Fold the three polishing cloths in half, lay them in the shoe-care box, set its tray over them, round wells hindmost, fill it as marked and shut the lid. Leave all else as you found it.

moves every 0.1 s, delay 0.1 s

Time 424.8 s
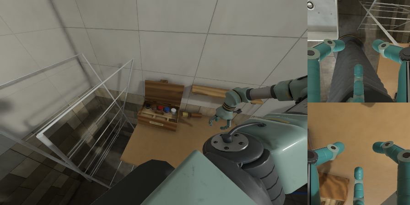C542 R611643353500600500459500409055t500464647i531518647m469518647e624536301 L395551244484597520471476593055t500535647i530482647m469482647e377517172 E462542

R550514476498493500500
R551518476498494501500
R549522478498494501500
R545525480498495501500
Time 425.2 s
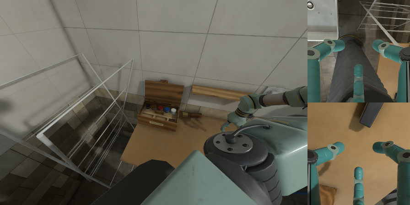C542 R629648345499600497467497406055t500464647i531518647m469518647e626539298 L395551244484597520471476593055t500535647i530482647m469482647e377517172 E462542

R538527484498495500500
R530526487498496500500
R520523492
R512519495
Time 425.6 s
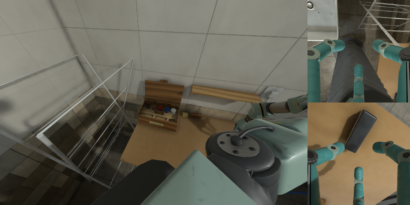C542 R641658340498600495472494404055t500464647i531518647m469518647e626547300 L395551244484597520471476593055t500535647i530482647m469482647e376517172 E462542

R506511497
hold
hold
hold
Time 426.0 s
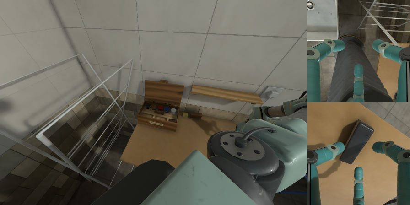C542 R644662339498600494473494404055t500464647i531518647m469518647e625550301 L395551244484597520471476593055t500535647i530482647m469482647e377517172 E462542

hold
R500499499
R500500499
R500502499
R500504499e500505500
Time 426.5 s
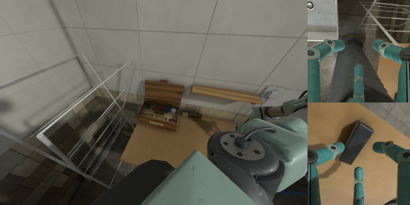C542 R644663339498600494473494404055t500464647i531518647m469518647e625550301 L395551244484597520471476593055t500535647i530482647m469482647e377517172 E462542

R500506499e500508502
R500509499501499499500t500501500e499507503
R499511499e499509505
R499512499
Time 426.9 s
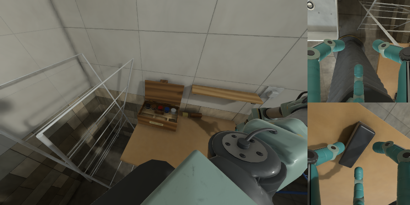C542 R644666339499600495473495404055t500465647i531518647m469518647e625552302 L395551244484597520471476593055t500535647i530482647m469482647e377517172 E462542

R499511499
R500509499
R500506499
R500504499
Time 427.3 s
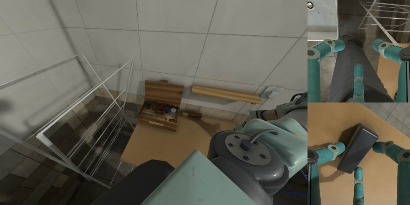C542 R644670339499600495473495404055t500465647i531518647m469518647e624555304 L395551244484597520471476593055t500535647i530482647m469482647e377517172 E462542

hold
hold
hold
Rt500505500i495497500m505498500
hold
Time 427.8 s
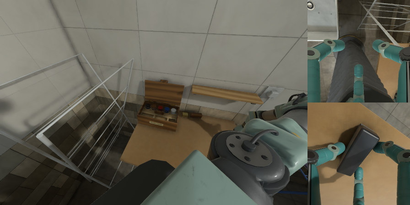C542 R644671339499600495473495404053t500466647i530517647m470517647e624556304 L395551244484597520471476593055t500535647i530482647m469482647e377517172 E462542

Rt500505500i495497500m504497500
Rt500501500i499500500m504497500
Rm504497500
Rm505497500
Rt500502499i498498499m502498499
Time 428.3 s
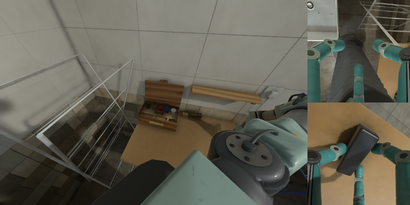C542 R644671339499600495473495404045t500468647i527516647m476515647e624556304 L395551244484597520471476593055t500535647i530482647m469482647e377517172 E462542

Rt500506498i493496498m505496498
Rt500510497i489493496m508494496
Rm508494496
Rt500510497i495494498m507493497
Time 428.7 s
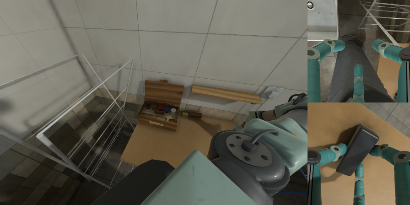C542 R644671339499600495473495404037t500469647i520514645m480514645e624556304 L395551244484597520471476593055t500535647i530482647m469482647e377517172 E462542

Ri498494499m503493498
Ri499494499
Rm502493498
hold
Rm501492498
hold
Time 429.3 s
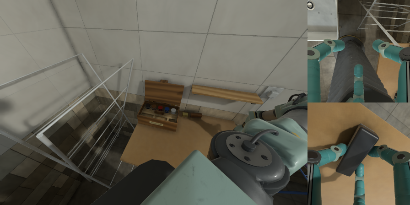C542 R644671339499600495473495404037t500469647i520514645m480513645e624556304 L395551244484597520471476593055t500535647i530482647m469482647e377517172 E462542

Ri500493499
hold
hold
R499492499i501493499m500492499
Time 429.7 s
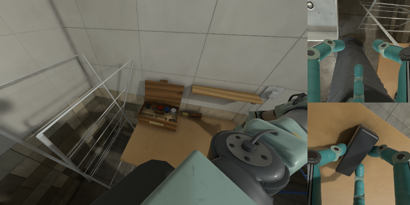C542 R644671339499600495473495404037t500469647i520514645m480513645e624556304 L395551244484597520471476593055t500535647i530482647m469482647e377517172 E462542

R498486499
R495479500
R488475502
R475472507
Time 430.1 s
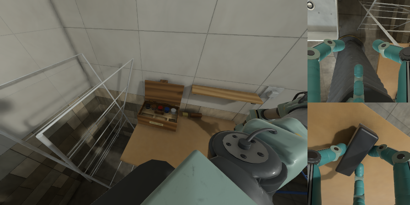C542 R642665340499600495473495404037t500469647i521513645m480513645e625551302 L395551244484597520471476593055t500535647i530482647m469482647e376517172 E462542

R461472511
R453474514500499500500
R451475515e497484503
R452477515
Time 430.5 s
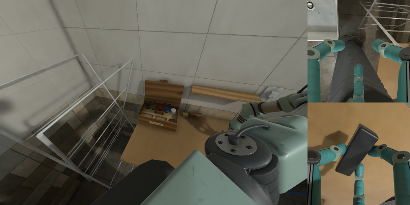C542 R628656344500600495474495404037t500469647i521513645m480513645e624543303 L395551244484597520471476593055t500535647i530482647m469482647e377517172 E462542

R454477515
R455477514
R455477513
R454478514
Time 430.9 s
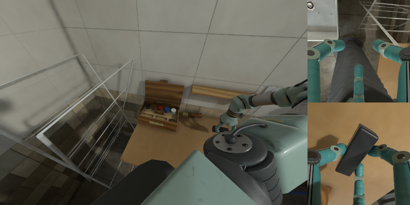C542 R612649350500600495474495404037t500469647i521513645m480513645e623540304 L395551244484597520471476593055t500535647i530482647m469482647e377517172 E462542

R453479514
R452481514
R452482514
R452483514
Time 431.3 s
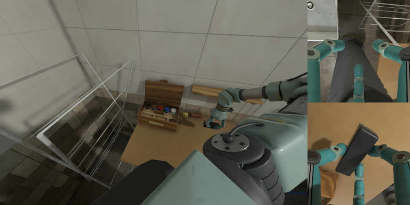C542 R595642355499600495474495404037t500469647i521513645m480513645e621540309 L395551244484597520471476593055t500535647i530482647m469482647e377517172 E462542

R452484515
R452487514
R452489514
R452491514
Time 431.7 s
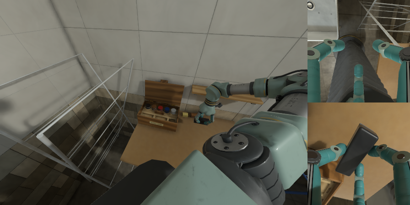C542 R579638360499600495474495404037t500469647i521513645m480513645e618545316 L395551244484597520471476593055t500535647i530482647m469482647e377517172 E462542

R452492514
R451493514
R451494514
R450495514
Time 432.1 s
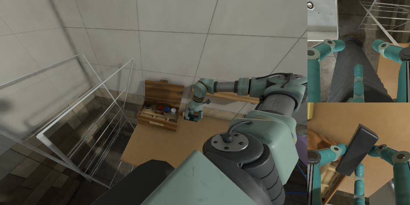C542 R564636365499600495474495404037t500469647i521513645m480513645e613551322 L395551244484597520471476593055t500535647i530482647m469482647e377517172 E462542

R450495514
R450495514
R450495514e466525529
R450495514e464521528
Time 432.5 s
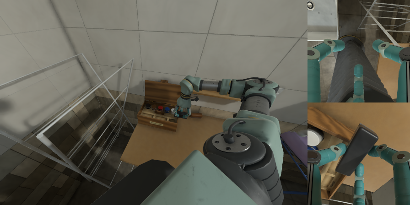C542 R544635371499600495474495404037t500469647i521513645m480513645e602563334 L395551244484597520471476593055t500535647i530482647m469482647e377517171 E462542

R450495514
R450496514
R450497513
R450497513
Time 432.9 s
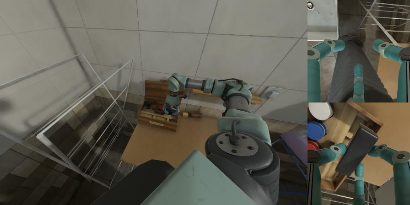C542 R529634375499600495474495404037t500469647i521513645m480513645e592568341 L395551244484597520471476593055t500535647i530482647m469482647e377517171 E462542

R450496513
R451497513
R451498513
R452501513
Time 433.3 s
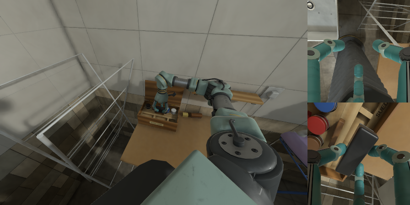C542 R512634380499600494474494404037t500469647i521513645m480513645e576572349 L395551244484597520471476593055t500535647i530482647m469482647e377517171 E462542

R452503513
R456507511
R461509510
R471509508
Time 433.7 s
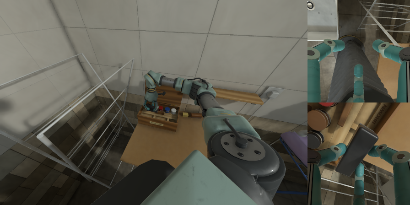C542 R496636385499600494474494404037t500469647i521513645m480513645e560574353 L395551244484597520471476593055t500535647i530482647m469482647e378517171 E462542

R479507505501500501500
R488509503
R495512500
R500515499
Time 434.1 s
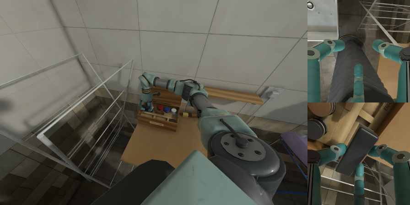C542 R488639387499600495474495403037t500469647i521513645m480513645e551576354 L395551244484597520471476593055t500535647i530482647m469482647e378517171 E462542

R501516499
R501516499
R500515499
R501513499
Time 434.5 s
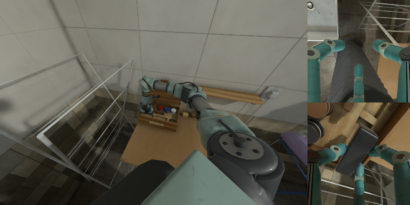C542 R488646387499600495474495403037t500469647i521513645m480513645e549580353 L395551244484597520471476593055t500535647i530482647m469482647e378517171 E462542

R501510499
R501507499
R501504499
R500502499
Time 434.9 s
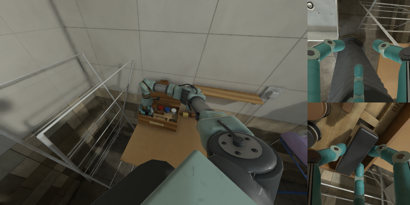C542 R488649387499600495474495403037t500469647i521513645m480513645e549582353 L395551244484597520471476593055t500535647i530482647m469482647e378517171 E462542

hold
hold
R501498499
hold
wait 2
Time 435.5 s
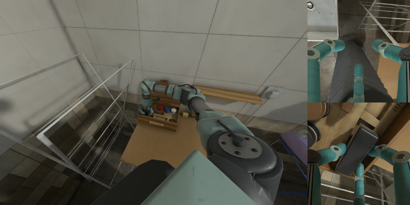C542 R488650387499600495474495403037t500469647i521513645m480513645e549582353 L395551244484597520471476593055t500535647i530482647m469482647e378517171 E462542

R502498499
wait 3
R501499499
R501500499
R501501499
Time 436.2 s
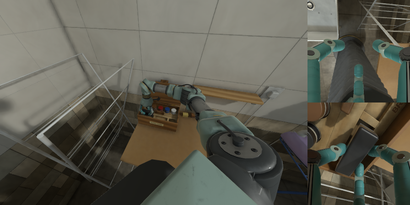C542 R489650387499600495474495404037t500469647i521513645m480513645e549582353 L395551244484597520471476593055t500535647i530482647m469482647e378517171 E462542

R501503499500499499500
R501504498
R501504498
R501504499
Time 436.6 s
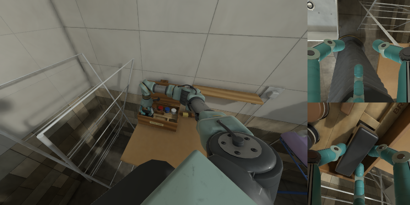C542 R489651387500600495475495403037t500469647i521513645m480513645e548583353 L395551244484597520471476593055t500535647i530482647m469482647e378517171 E462542

R500504499
R500504499
R501504499
R501504499
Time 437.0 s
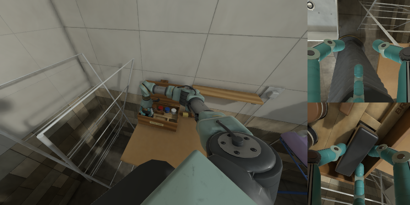C542 R489653387500600495475495403037t500469647i521513645m480513645e548584352 L395551244484597520471476593055t500535647i530482647m469482647e378517171 E462542

R501504499
R501503499
hold
hold
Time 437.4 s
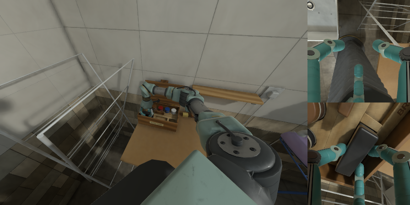C542 R489655387500600495475495403037t500469647i521513645m480513645e548585352 L395551244484597520471476593055t500535647i530482647m469482647e378517171 E462542

hold
Rt500508497i500496499m501496499
Rt500503499i500498500m500498500
Rt500499500i501500500m499500500
Rt500498500i502501500m498501500
Rt500498500i503501500m497501500
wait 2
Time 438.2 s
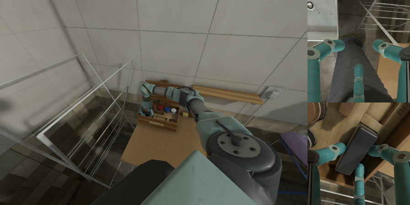C542 R489655387500600495475495403042t500465647i523514645m478514646e548585352 L395551244484597520471476593055t500535647i530482647m469482647e378517171 E462542

Rt500501500
Rt500502500
hold
hold
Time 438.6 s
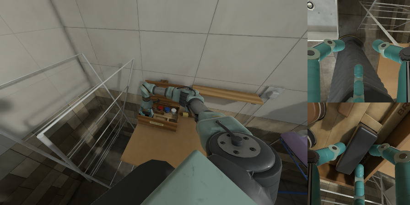C542 R489655387500600495475495403043t500466647i524515645m477514646e548585352 L395551244484597520471476593055t500535647i530482647m469482647e378517171 E462542

R501493499
R501486499t500499500i501501500m499501500
R503474500
R506467499t500498500i502501500m498501500
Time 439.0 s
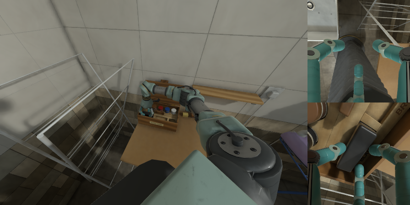C542 R489651387500600495475495403044t500466647i524515646m476515646e548583353 L395551244484597520471476593055t500535647i530482647m469482647e378517171 E462542

R512465498501500500500i504502500m495502500
R518471496502500499500i505502501m495502501
R526479495504500499500m495502501
R532487493506499499500
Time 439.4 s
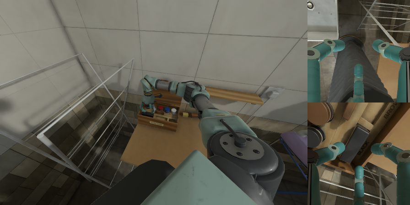C542 R494641387500600498475498403052t500465647i529517646m471517646e556577353 L395551244484597520471476593055t500535647i530482647m469482647e378517171 E462542

R539492491507499498500
R545494490507499498500i502501500
R550495489507499498500m499500500
R554495489507498498500
